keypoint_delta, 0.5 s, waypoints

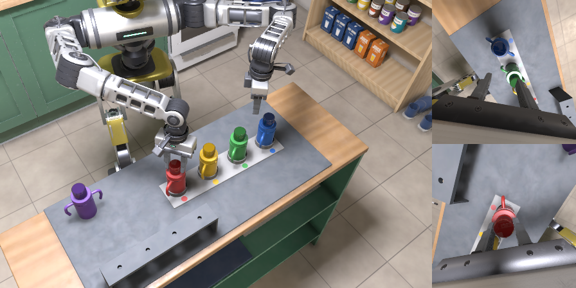R -80 1045 728, -4 99 -14, -95 0 30, 38. L 163 953 908, 0 100 0, -9 0 -100, 52. Base. Camera 1185, 3 79 61, 100 -4 0

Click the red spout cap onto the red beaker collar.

R499497500467501515537501489 L500500498501501501501501501 B500500501
